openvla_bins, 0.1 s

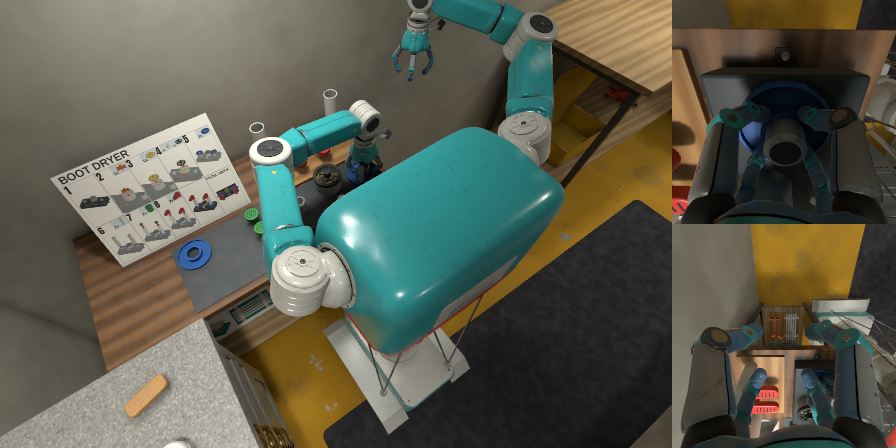R 230 -469 1059, 5 53 85, -22 83 -51, 60, tips 0 -37 123, 37 0 123, 0 37 123, -37 0 123. L 87 -167 1097, 5 53 85, 98 14 -15, 42, tips 0 28 123, 27 0 123, 0 -28 123, -28 0 122. Base. Camera 914, -6 -53 -85

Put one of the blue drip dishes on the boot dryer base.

128 128 128 128 128 128 122 128 128 128 128 128 128 128 128 128 128 128 128 128 128 128 128 128 128 59 128 132 129 133 128 130 128 123 130 123 128 130 128 128 128
